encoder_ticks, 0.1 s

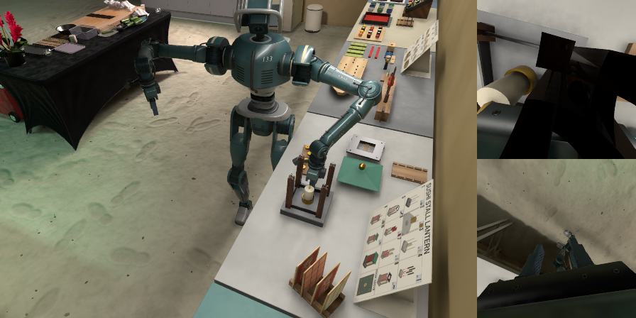R joints 115 75 -103 106 -80 99 -102, 402 -386 321, 0 0 -100, -73 -68 0, 52. L joints 87 67 -121 104 75 -53 -52, 408 356 51, 9 0 -100, -99 10 -9, 13. Torso joints 485. Base. Camera 1415 415 1086, -70 -28 -66, -34 94 -4
3359,2903,875,3259,1135,3176,892,52,3039,2808,667,3234,2905,1440,1452,13,485,0,0,2048

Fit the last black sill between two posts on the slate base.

3329,2883,866,3256,1122,3137,1035,26,3058,2823,675,3254,2912,1414,1448,21,485,0,0,2048
